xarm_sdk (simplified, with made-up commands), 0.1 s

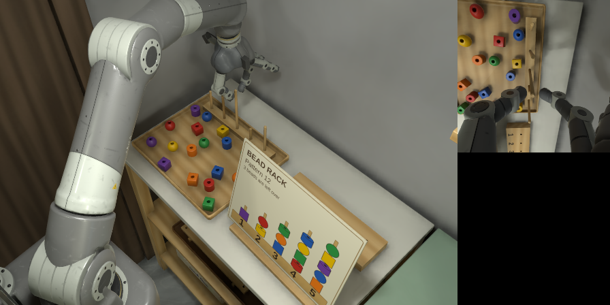R 713 208 181, 8 -1 -100, 99 -12 8, 20, tips 0 -24 176, 30 124 157, 0 19 178, -30 124 157. Base. Camera -20 -485 1116, 45 45 -77, 67 -74 -5
arm.set_servo_cartesian([712.8, 208.2, 181.1, 175.5, 0.0, 83.2])
arm.set_gripper_position(112)
arm.move_thumb(0.0, -24.0, 175.9)
arm.move_index(30.3, 124.4, 157.1)
arm.move_middle(0.0, 19.4, 178.4)
arm.move_ring(-30.3, 124.5, 157.1)
base.move(0.0, 0.0, 0.0)

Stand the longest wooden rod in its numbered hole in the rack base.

arm.set_servo_cartesian([712.8, 207.4, 175.9, 175.4, 0.0, 83.2])
arm.set_gripper_position(57)
arm.move_thumb(0.0, -19.0, 175.9)
arm.move_index(30.3, 125.1, 156.7)
arm.move_middle(0.0, 13.4, 178.4)
arm.move_ring(-30.3, 125.1, 156.7)
base.move(0.1, 0.0, 0.0)
